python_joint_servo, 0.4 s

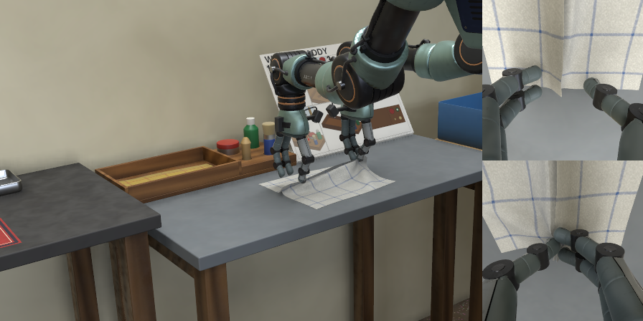R joints 40 -15 49 -11 -89 9, 609 -97 53, 1 0 -100, 100 1 1, 0, tips 0 -11 144, 12 -1 147, -12 2 145. L joints 38 -16 51 -12 -90 11, 600 92 49, 1 0 -100, -100 -2 -1, 44, tips 0 31 146, 12 -29 146, -12 -30 147. Torso joints 787. Base. Camera -573 906 510, 83 -48 -29, -52 -86 -5
right.servo_j([0.703, -0.256, 0.850, -0.194, -1.558, 0.153])
right.gripper.move(0.000)
right.move_thumb(0.000, -0.011, 0.144)
right.move_index(0.012, -0.001, 0.147)
right.move_middle(-0.012, 0.002, 0.145)
left.servo_j([0.666, -0.273, 0.895, -0.215, -1.567, 0.185])
left.gripper.move(0.044)
left.move_thumb(0.000, 0.031, 0.146)
left.move_index(0.012, -0.029, 0.146)
left.move_middle(-0.012, -0.030, 0.147)
torso.move(0.787)
base.move(0.000, 0.000, 0.000)

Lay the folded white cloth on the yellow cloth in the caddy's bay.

right.servo_j([0.702, -0.256, 0.852, -0.194, -1.559, 0.153])
right.move_thumb(0.000, -0.008, 0.143)
right.move_index(0.012, -0.006, 0.144)
right.move_middle(-0.012, 0.001, 0.144)
left.servo_j([0.690, -0.258, 0.760, -0.202, -1.455, 0.204])
left.move_index(0.012, -0.030, 0.146)
left.move_middle(-0.012, -0.030, 0.146)
